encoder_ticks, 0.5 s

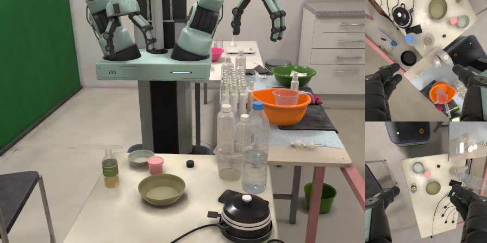R joints -24 25 8 102 -37 63 -55, 536 3 444, 12 17 -98, 18 97 18, 126, tips 0 -76 177, 15 73 179, -15 73 179. L joints 11 17 3 82 -50 95 20, 563 420 507, 0 0 -100, -61 -80 0, 126, tips 0 76 177, 15 -73 178, -15 -73 178. Torso joints 451. Camera 1835 325 737, -91 -11 -39, -11 99 -3
1776,2336,2133,3210,1632,2765,1427,126,0,-76,177,15,73,179,-15,73,179,2171,2243,2078,2977,1484,3128,2270,126,0,76,177,15,-73,178,-15,-73,178,451

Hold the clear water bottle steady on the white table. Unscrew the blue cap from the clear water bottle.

1779,2376,2136,3299,1789,2436,1716,103,0,-64,178,15,57,178,-15,57,178,2204,2300,2121,2927,1468,3119,1849,94,0,62,177,15,-52,178,-15,-52,178,451
